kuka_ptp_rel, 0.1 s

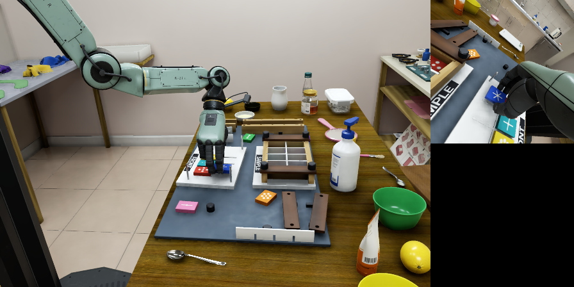R joints -11 19 63 -31 -103 123, 539 -25 57, 0 0 -100, -40 -92 0, 34, tips 20 29 149, 31 82 150, 8 82 150, -13 51 68. Torso joints 778. Base. Camera 386 -961 577, 14 89 -43, 98 -19 -7

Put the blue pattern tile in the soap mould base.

PTP_REL {A1 -0.02, A2 0.03, A3 -0.15, A4 0.01, A5 0.09, A6 0.08}
GRIP(18.9)
